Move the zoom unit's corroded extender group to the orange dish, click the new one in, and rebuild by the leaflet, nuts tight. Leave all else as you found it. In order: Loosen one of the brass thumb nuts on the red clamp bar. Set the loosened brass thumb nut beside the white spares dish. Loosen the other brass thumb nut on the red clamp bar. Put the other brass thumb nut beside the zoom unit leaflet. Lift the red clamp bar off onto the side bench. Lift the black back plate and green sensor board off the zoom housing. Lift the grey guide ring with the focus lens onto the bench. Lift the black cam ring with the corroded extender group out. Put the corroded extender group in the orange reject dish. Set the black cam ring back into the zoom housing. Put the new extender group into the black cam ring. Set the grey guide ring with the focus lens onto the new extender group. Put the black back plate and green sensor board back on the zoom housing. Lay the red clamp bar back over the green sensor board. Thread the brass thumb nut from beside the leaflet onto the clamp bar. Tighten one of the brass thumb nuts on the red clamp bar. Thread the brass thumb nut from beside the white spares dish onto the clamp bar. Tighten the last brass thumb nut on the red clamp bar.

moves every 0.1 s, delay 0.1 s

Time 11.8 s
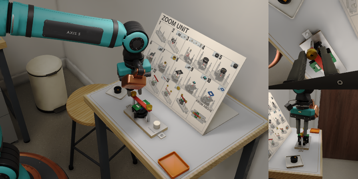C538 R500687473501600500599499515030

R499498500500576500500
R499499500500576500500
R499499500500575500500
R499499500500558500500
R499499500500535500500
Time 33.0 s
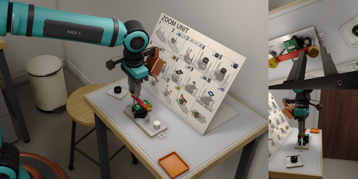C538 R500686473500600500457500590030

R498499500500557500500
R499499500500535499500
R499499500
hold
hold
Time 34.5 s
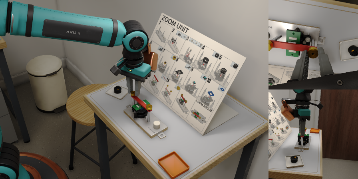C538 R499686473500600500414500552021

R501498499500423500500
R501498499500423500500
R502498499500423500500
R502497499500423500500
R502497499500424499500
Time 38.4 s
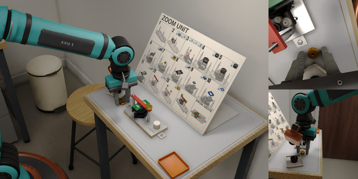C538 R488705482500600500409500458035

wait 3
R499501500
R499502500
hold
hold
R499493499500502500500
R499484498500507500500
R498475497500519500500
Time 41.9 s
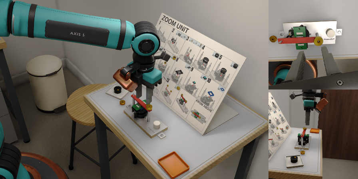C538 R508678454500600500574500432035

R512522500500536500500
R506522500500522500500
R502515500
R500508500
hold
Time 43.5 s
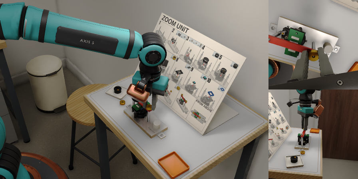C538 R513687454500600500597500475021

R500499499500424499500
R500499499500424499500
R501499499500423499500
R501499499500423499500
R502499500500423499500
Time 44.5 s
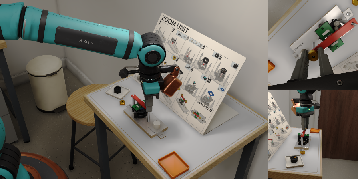C538 R512687454499600499474500597021

R502499503501423499500
R502499503502423499500
R502499503502423499500
R501499504502424500500
R501499504502424500500
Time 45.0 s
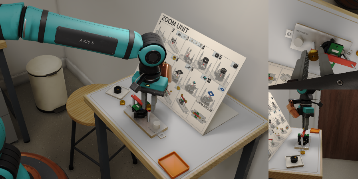C538 R512687453499600499407500536021

R500499504502424500500
R500499504502424500500
R499499504501424500500
R499499504501424500500
R498499504501427501500
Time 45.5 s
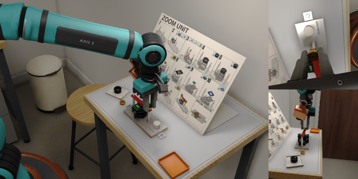C538 R513687453500600499422500438021

R498499503501446501500
hold
hold
hold
hold
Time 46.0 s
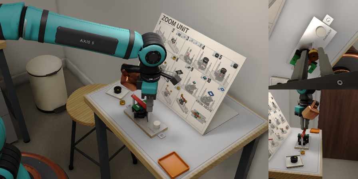C538 R513687454501600500487500401021

hold
R499499500500500500500
hold
hold
hold
R499499500500500500500
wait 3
R499499500500504500510
R498499501501523500509
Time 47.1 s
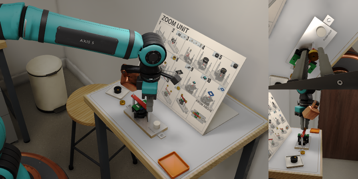C538 R513687454501600500489500401021

R497499502501544500500
R497499502501561500500
R498499501500570500500
R498499501500574500500
R499498500500576500500
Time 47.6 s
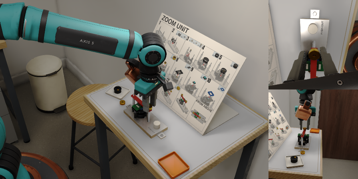C538 R513687454500600500430500428030

R499498500500576500500
R499498500500576500500
R499499500500576500500
R498499500500576499500
R498499500500576499500
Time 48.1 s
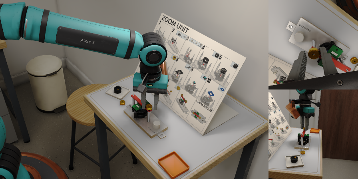C538 R513687454500600500403500524030

R498499500500576499500
R499498500500577500500
R499498500500577500500
R499498500500576500500
R499499500500576499500
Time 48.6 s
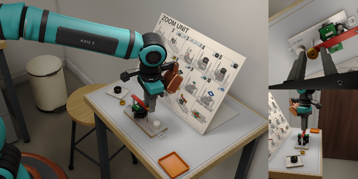C538 R513687454500600500472500596030

R499499500500576500500
R499499500500576500500
R499499500500576500500
R499499500500576500500
R498498500500576500500
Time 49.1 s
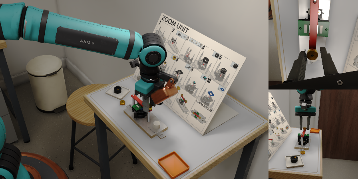C538 R513687454500600501561499579030

R498498500500576500500
R499498500500576500500
R499499500500577500500
R499499500500577501500
R499499500500576501500
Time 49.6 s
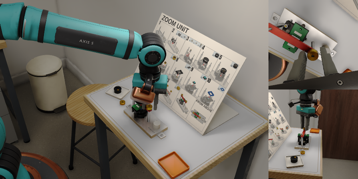C538 R513687454501600500597499477030

R499499500500576501500
R499499500500574500500
R499498501500555500500
R498498501500533500500
hold
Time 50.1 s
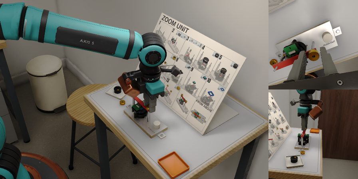C538 R513687454500600500539500408030

R499499500
hold
hold
R499499500500477500471
R498499500500453500500
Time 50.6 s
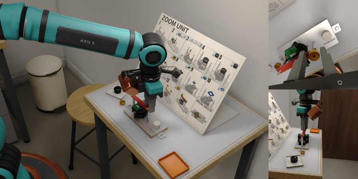C538 R513687454500600500533500406030

R498498500500435500500
R498498500500427500500
R498498500500425500500
R499498500500424500500
R499498500500424500500
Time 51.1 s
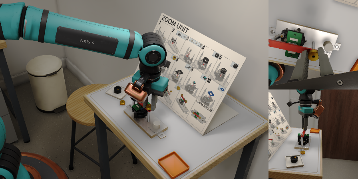C538 R513687454500600500594500465021

R499498500500424500500
R500498500500424500500
R500498500500424500500
R501498500500424500500
R501498500500424499500
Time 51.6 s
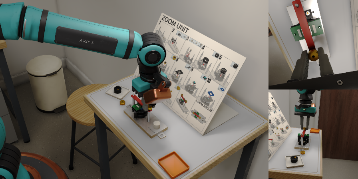C538 R512687454500600500584500555021

R501498500501423499500
R501498500501423499500
R502498501501423499500
R502498501501424499500
R502498501501424499500
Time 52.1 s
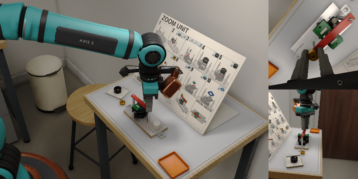C538 R512687454499600499484500599021

R502498502501424499500
R502498502501424499500
R502498502501424499500
R501498503501424500500
R501498503501423500500
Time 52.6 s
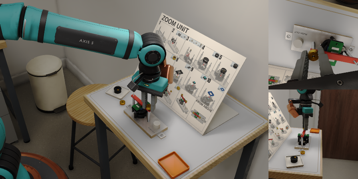C538 R512687453500600499407500537021

R501498503501423500500
R500498503502423500500
R500498503501424501500
R499498503501424501500
R499498503501424501500
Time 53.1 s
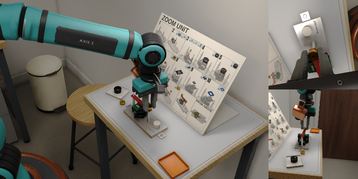C538 R513687453501600499416500446021

R499498503501428501500
R499498503501447501500
R498498502501469500500
hold
hold
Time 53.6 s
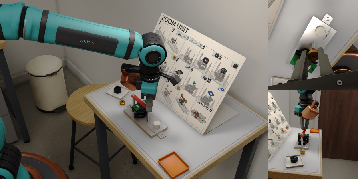C538 R513687454500600500486500401021

hold
hold
R499499500500500500500
hold
hold
hold
R499499500500500500500
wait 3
R499499500500504500510
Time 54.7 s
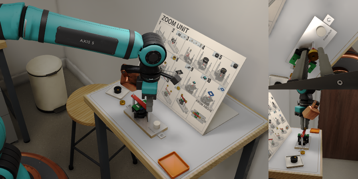C538 R513687454500600500489500401021

R498499501501522500509
R498498502501542500500
R498498502500560500500
R498498501500569500500
R499499500500573500500
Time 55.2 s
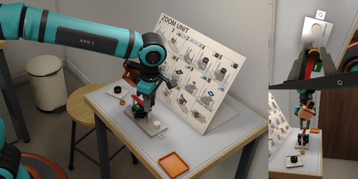C538 R513687454500600500447500415030

R499499500500575500500
R499499500500576500500
R498498500500576500500
R498498500500576499500
R498498500500576499500
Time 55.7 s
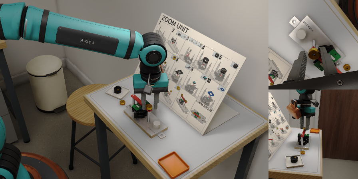C538 R513687454500600500400500501030

R499499500500576499500
R499499500500577500500
R499499500500577500500
R499498500500576500500
R499498500500576500500
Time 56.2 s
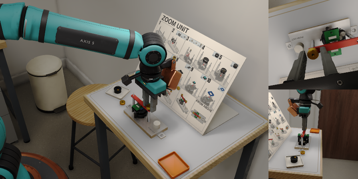C538 R513687454500600500442500582030

R499498500500576500500
R499499500500576500500
R498499500500576500500
R498499500499576500500
R498499500499576500500
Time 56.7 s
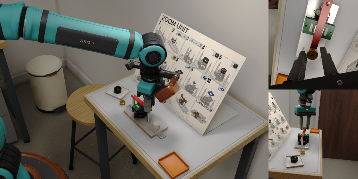C538 R513687454500600501550499586030

R499499501500576500500
R499499501500576500500
R499498500500577500500
R499498500500577500500
R499498500500576500500
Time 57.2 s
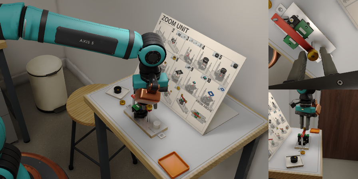C538 R513687454500600500600500500030

R499499500500576500500
R499499500500576500500
R499499500500575500500
R499499500500558500500
hold
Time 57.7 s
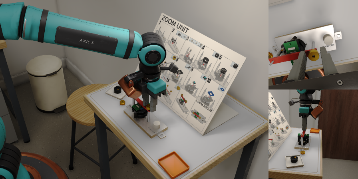C538 R513687454500600500551500414030

hold
hold
R498498500500502500500
hold
hold
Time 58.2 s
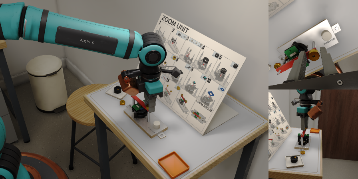C538 R513687454500600500532500405030

hold
R499499500500477500471
R499499500500453500500
R499499501501435500500
R499499501501427500500
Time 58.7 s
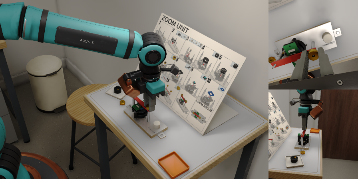C538 R513687454500600500549500413021

R499499501500425500500
R499499501500424500500
R499499501500424500500
R500499500500423500500
R500499500500423500500
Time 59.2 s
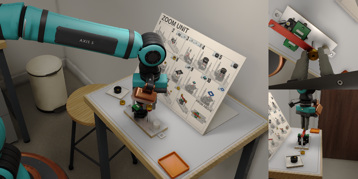C538 R513687454500600500600500505021

R500499500500423500500
R500499501500424500500
R500499501500424500500
R501499501501423499500
R501499501501423499500
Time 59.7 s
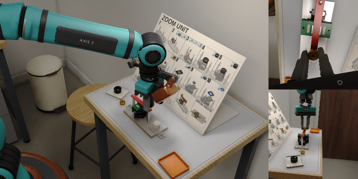C538 R512687454500600500546501589021

R501499501501423499500
R501499501501423499500
R501499501501423499500
R501499502501423500500
R501499502501424500500
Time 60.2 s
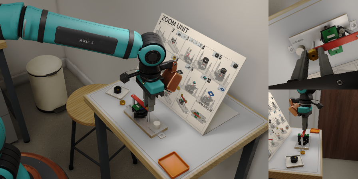C538 R512687454500600499446500584021

R501499502501424500500
R501499502501424500500
R500499502501423500500
R500499502501423500500
R500499502501423500500
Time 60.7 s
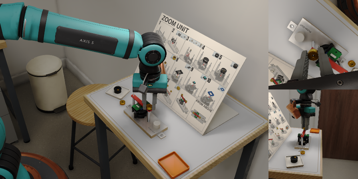C538 R513687453500600499400500496021

R500499502501423500500
R500499502501423500500
R499499502501423501500
R499499502501427501500
R499499502501447500500
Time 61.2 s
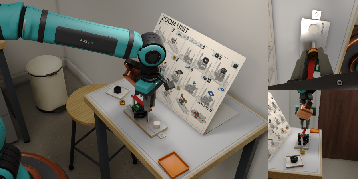C538 R513687454500600500454500411021

R499499502500469500500
hold
hold
hold
hold
